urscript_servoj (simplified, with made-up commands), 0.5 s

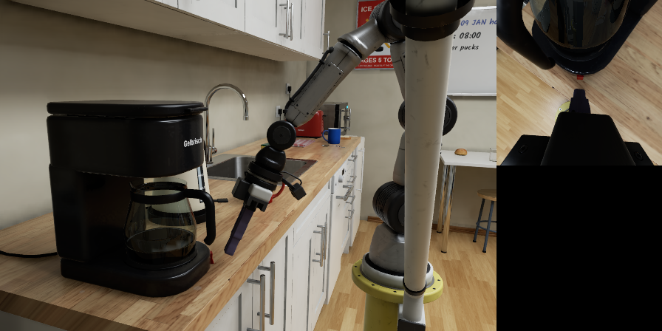R joints -25 -10 25 127 12 14 -17, 304 152 35, 35 22 -91, 52 -85 0, 0. Camera 12 800 339, 36 -91 -19, -93 -37 0
servoj([-0.4292, -0.1821, 0.4326, 2.2237, 0.2032, 0.2523, -0.3030])
rq_move(255)

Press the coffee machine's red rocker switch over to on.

servoj([-0.4291, -0.1130, 0.4798, 2.1423, 0.2955, 0.2238, -0.4268])
